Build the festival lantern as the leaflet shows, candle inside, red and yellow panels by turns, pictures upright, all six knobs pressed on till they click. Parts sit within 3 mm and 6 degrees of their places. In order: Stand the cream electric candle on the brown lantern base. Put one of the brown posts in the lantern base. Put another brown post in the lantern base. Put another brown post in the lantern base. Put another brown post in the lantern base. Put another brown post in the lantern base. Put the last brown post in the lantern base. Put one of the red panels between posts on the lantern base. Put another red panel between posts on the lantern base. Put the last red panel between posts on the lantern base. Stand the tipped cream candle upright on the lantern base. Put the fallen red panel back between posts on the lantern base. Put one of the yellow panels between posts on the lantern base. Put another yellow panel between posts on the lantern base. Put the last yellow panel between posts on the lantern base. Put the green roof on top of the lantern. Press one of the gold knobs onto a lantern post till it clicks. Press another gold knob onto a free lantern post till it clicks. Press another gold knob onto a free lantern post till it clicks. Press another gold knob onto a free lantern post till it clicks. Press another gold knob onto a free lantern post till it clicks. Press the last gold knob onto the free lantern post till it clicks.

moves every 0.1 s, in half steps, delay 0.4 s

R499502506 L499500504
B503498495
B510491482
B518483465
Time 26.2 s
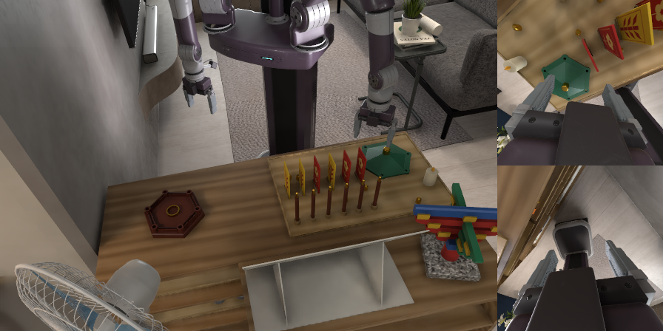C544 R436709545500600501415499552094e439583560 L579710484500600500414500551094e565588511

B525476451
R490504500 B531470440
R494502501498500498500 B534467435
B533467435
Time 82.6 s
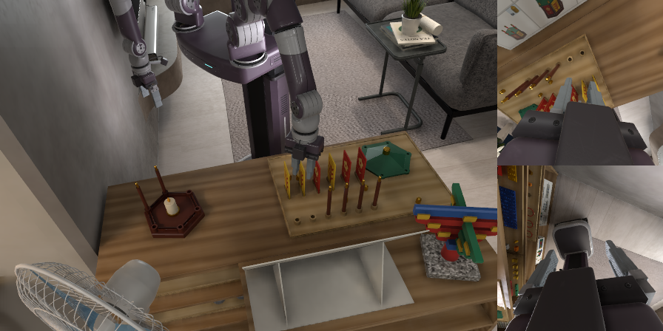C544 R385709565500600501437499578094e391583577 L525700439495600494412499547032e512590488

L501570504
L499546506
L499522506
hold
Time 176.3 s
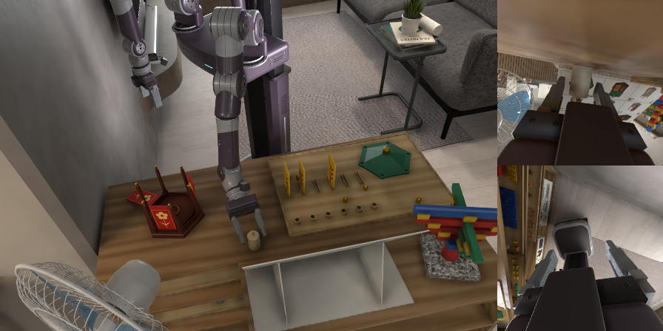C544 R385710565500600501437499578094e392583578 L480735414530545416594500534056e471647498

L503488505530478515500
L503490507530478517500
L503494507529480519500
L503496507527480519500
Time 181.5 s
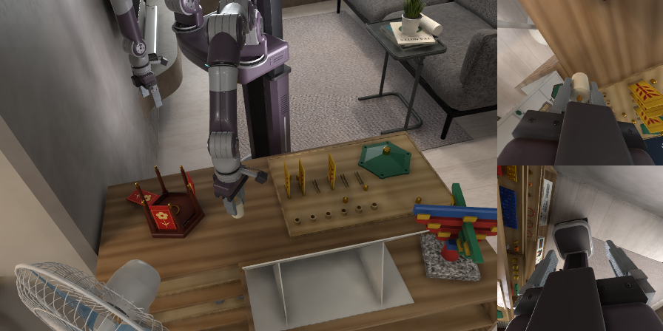C544 R385710565500600501437499578094e392583578 L466703422500600499547500589035e475599479

L406484552500482500500
L406488552500482500500
L404490551500482502500
L406500552502482502500
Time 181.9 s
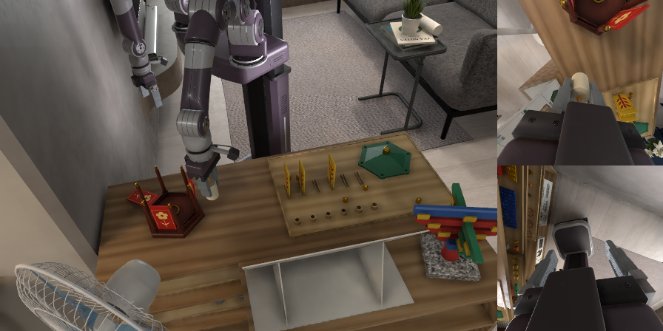C544 R385710565500600501437499578094e392583578 L448694431500600499536501593035e465591486

L408512552502484502500
L417536547500486502500
L431560539500488502500
L453582527500490502500
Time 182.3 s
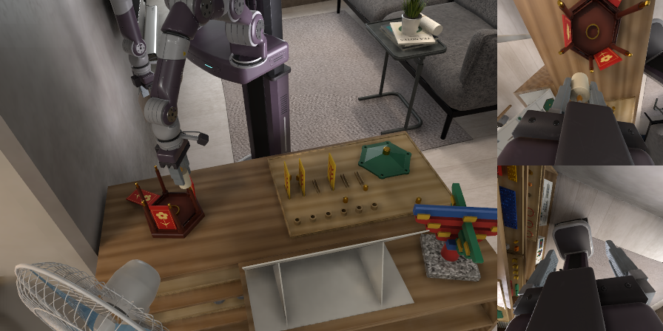C544 R385709565500600501437499578094e392583578 L428692442501600499523501597035e454589492

L475596516
L492600511
L499592508
L501572506
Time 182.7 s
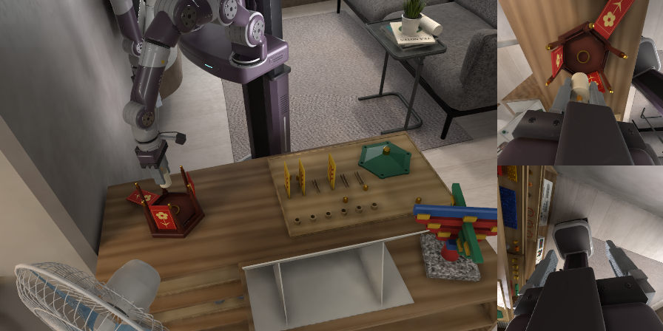C544 R385709565500600501437499578094e392583578 L413704449500600500514500599035e444598493

L503552507
L503536505
L501524504
L499512504
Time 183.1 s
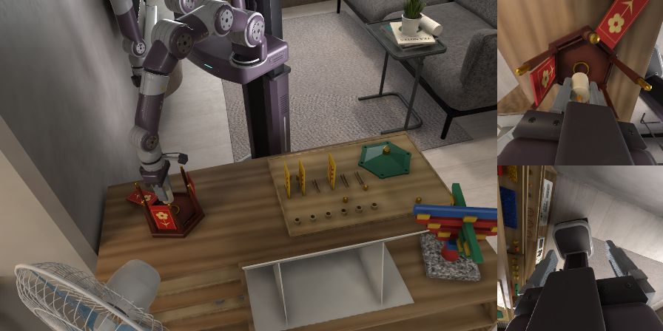C544 R385709565500600501437499578094e392583578 L412722450500600500513500599035e440609490

L501506504
L501502504
hold
L501500504
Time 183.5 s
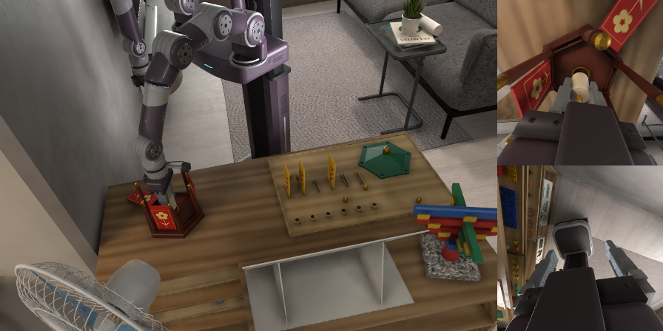C544 R385709565500600501437499578094e392583578 L412729450500600499513501599035e439616488

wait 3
L501504504500494500500
L501510506500490500500
L503512507500490500500
L503510507500490500500
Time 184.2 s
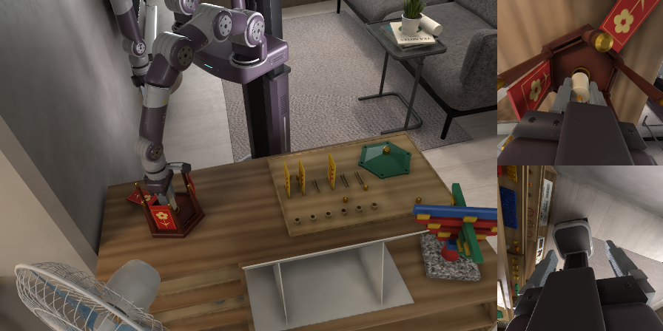C544 R385709565500600501437499578094e392583578 L412730450500600499513501599035e439617488

L501506504
hold
L501498504
hold
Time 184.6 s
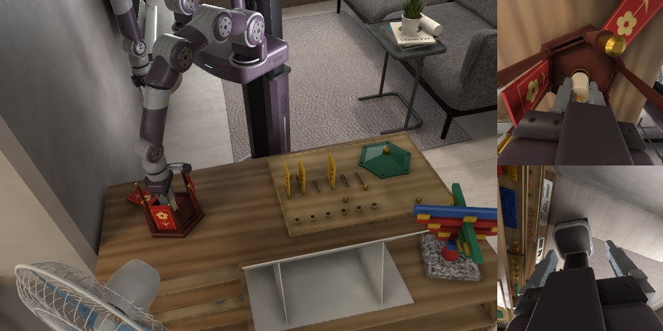C544 R385709565500600501437499578094e392583578 L412732450500600500508500600035e439619488

hold
hold
L501504504
L501510504
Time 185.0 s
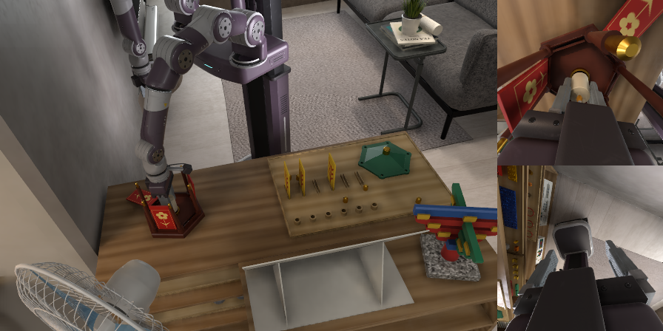C544 R385709565500600501437499578094e392583578 L412733450500600500505500600035e439619488

L501512504
L501510504
L501506504
L501502504498500500500
hold
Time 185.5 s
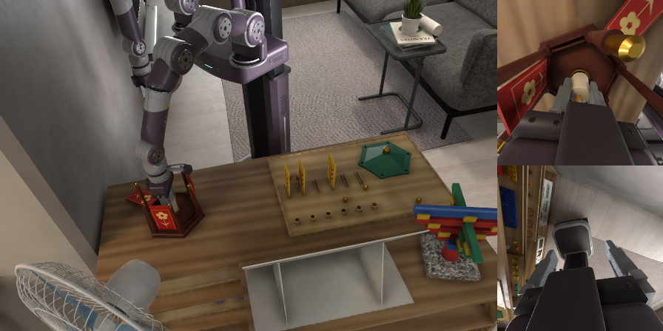C544 R385709565500600501437499578094e392583578 L412734450500600500505500600035e439621487

hold
L501500504
L501504504
hold
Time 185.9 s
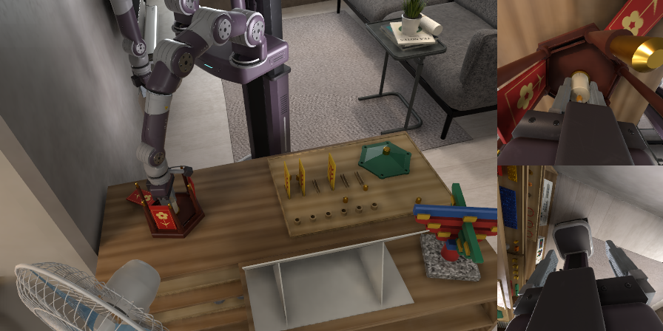C544 R385709565500600501437499578094e392583578 L412735450500600500505500600035e438622487

L501502504500500500515
hold
hold
hold
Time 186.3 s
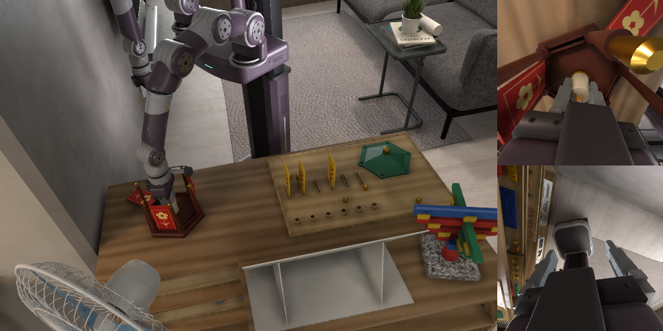C544 R385709565500600501437499578094e392583578 L412736450500600499505501600035e438622487

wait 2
L501476504
L501450504
L501424504
L502410502
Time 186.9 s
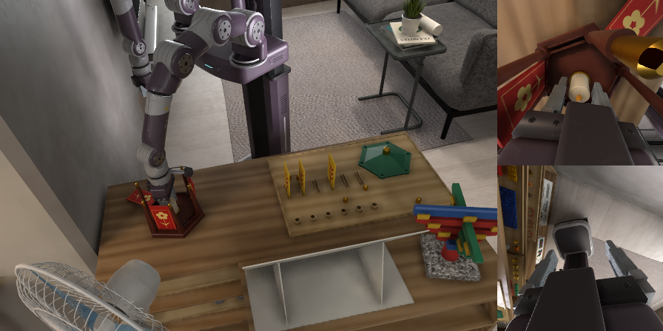C544 R385709565500600501437499578094e392583578 L412736450500600499505501600050e438622487

L502402500
L505404495500502498494
L514412476500508498500
L523426457502516498500
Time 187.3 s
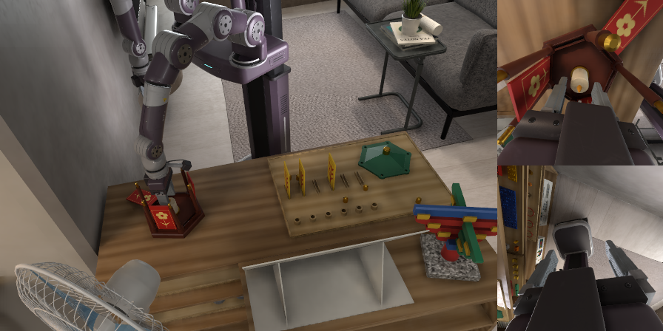C544 R385710565500600501437499578094e392583578 L412727450500600499505501600050e439614489

L534456439502522498500
L538488427502526498500
L532518442500520500500
L522540465500512500500
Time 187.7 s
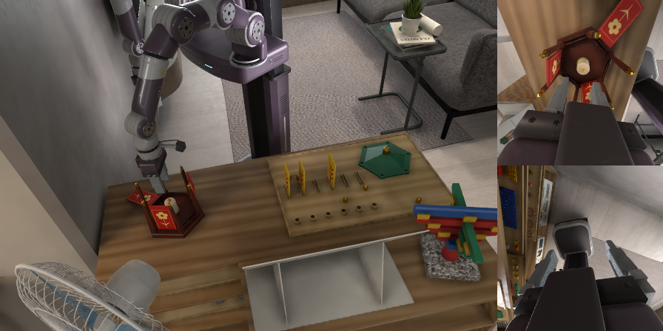C544 R385710565500600501437499578094e392583578 L413706447500600498508502600044e444600492

L512546488498506500500
L504540501
L501524506
hold
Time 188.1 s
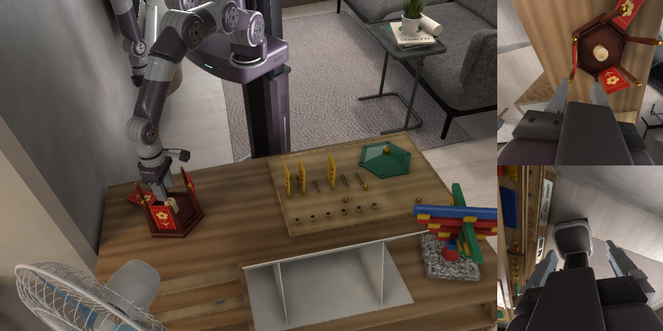C544 R385709565500600501437499578094e392583578 L420703432500600501525500597044e449606484

hold
hold
L501500504500500500460
L501500504500500500460
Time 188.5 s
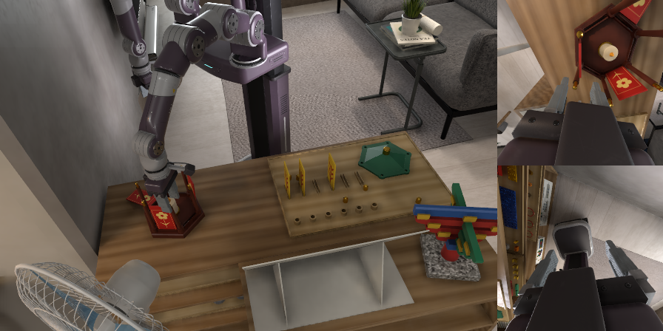C544 R385709565500600501437499578094e392583578 L421710431500600500527500596044e449610483

L501500506500500500467
L501498506
hold
hold
hold
